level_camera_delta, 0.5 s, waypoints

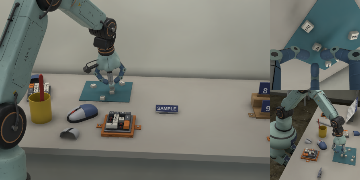R -86 746 1531, 10 98 20, -11 -19 98, 24, tips 0 -20 133, 17 10 133, -17 10 133. Base. Camera 1592, 0 45 89, 100 0 0

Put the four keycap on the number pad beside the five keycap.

R499523513477497511501t500500500i500500500m500500500 B500500500
